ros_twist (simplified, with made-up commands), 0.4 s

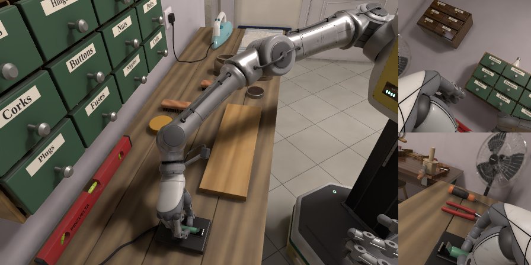R 811 -10 27, -15 31 -94, 67 73 13, 0, tips 18 41 121, 19 62 123, 7 49 68, -11 47 60. L 575 239 249, 22 -96 -18, -92 -14 -37, 104, tips 9 10 133, 25 -112 135, 7 -113 135, -11 -113 131. Camera 898 333 661, -28 -70 -66, -91 41 -6

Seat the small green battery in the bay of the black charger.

right_twist: {linear: {x: 0.002, y: 0.002, z: 0.018}, angular: {x: 0.00, y: 0.00, z: 0.00}}
right_gripper: {position: 0.000}
right_thumb: {thumb_x: 0.000, thumb_y: -0.025, thumb_z: 0.007}
right_index: {index_x: -0.005, index_y: 0.025, index_z: 0.010}
right_middle: {middle_x: 0.000, middle_y: 0.000, middle_z: 0.000}
right_ring: {ring_x: 0.000, ring_y: 0.000, ring_z: 0.000}
left_twist: {linear: {x: 0.002, y: 0.000, z: -0.001}, angular: {x: 0.00, y: 0.00, z: 0.00}}
left_gripper: {position: 0.104}
left_thumb: {thumb_x: 0.000, thumb_y: 0.000, thumb_z: 0.000}
left_index: {index_x: 0.000, index_y: 0.000, index_z: 0.000}
left_middle: {middle_x: 0.000, middle_y: 0.000, middle_z: 0.000}
left_ring: {ring_x: 0.000, ring_y: 0.000, ring_z: 0.000}
